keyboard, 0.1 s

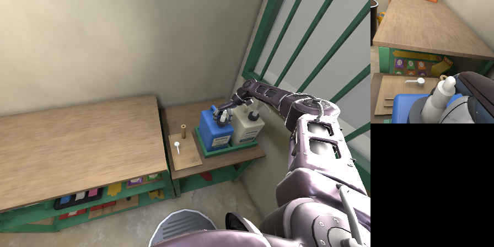R 191 476 433, -4 93 -37, -95 8 30, 46, tips 13 10 105, 20 69 106, 5 70 105, -9 34 54, -18 33 49. Base. Head -14 49. Camera 735, 0 75 66, 100 0 0

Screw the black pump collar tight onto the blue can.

> e1 x16 thumb 0 2 -1 index 0 -2 0 middle 0 -2 -1
